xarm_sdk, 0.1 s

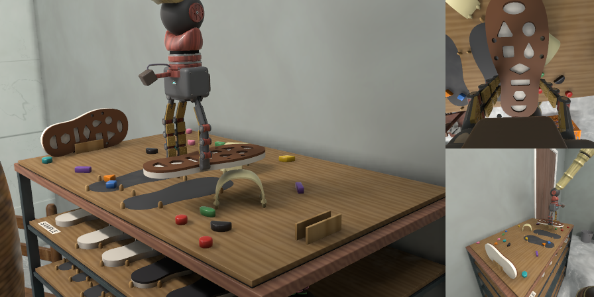R 572 -17 113, 0 -1 -100, -19 -98 1, 92. Base. Camera -96 -752 369, 70 67 -24, 69 -72 -3
arm.set_servo_cartesian([572.2, -17.2, 113.0, 179.3, -0.1, -11.2])
arm.set_gripper_position(594)
base.move(0.0, 0.0, 0.0)

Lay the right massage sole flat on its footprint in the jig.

arm.set_servo_cartesian([572.9, 39.6, 111.4, 179.7, -0.2, -9.2])
arm.set_gripper_position(499)
